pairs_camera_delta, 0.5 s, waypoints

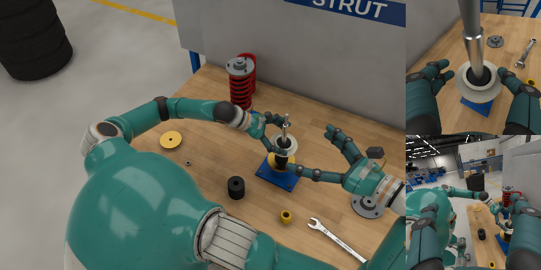R 243 32 703, -68 -46 57, 73 -50 46, 126, tips 0 -75 146, 12 74 147, -12 74 147. L 274 10 1083, 88 35 31, -17 86 -48, 85, tips 0 54 146, 12 -51 147, -12 -44 147. Base. Camera 1076, -12 -63 -77

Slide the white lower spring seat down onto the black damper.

R: position x=+0 y=+0 z=+0 | L: position x=+0 y=+3 z=-3 rotation rx=+1.6 ry=-0.9 rz=+0.5 grip=-2 thumb thumb_x=+0 thumb_y=-4 thumb_z=+0 index index_x=+0 index_y=+3 index_z=+0 middle middle_x=+0 middle_y=-5 middle_z=+0 | base forward=+0 left=+0 turn_left=+0.0
